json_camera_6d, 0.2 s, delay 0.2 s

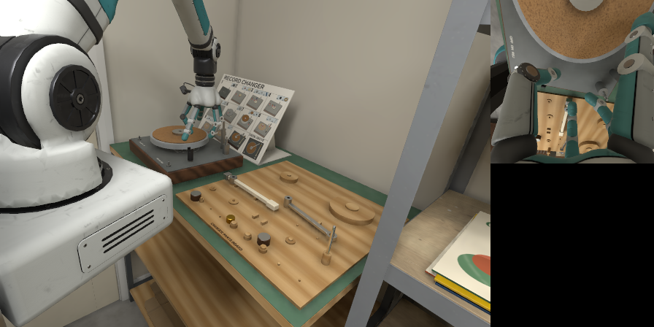R -136 -105 934, -8 91 41, 100 9 0, 54, tips 0 -43 147, 110 -36 132, 18 25 147, -18 25 147, -112 -37 129. Base. Camera 436, 8 -91 -41
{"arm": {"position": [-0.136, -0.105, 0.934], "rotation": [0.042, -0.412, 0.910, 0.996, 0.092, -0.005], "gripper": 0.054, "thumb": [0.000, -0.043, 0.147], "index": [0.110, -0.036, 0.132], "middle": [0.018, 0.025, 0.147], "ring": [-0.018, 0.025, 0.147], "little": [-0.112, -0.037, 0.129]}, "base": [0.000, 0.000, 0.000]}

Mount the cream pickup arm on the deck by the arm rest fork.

{"arm": {"position": [-0.109, -0.091, 0.909], "rotation": [-0.103, -0.417, 0.903, 0.992, 0.027, 0.126], "gripper": 0.031, "thumb": [0.000, -0.024, 0.147], "index": [0.113, -0.037, 0.129], "middle": [0.014, 0.018, 0.147], "ring": [-0.013, 0.018, 0.147], "little": [-0.113, -0.037, 0.129]}, "base": [0.000, 0.000, 0.000]}
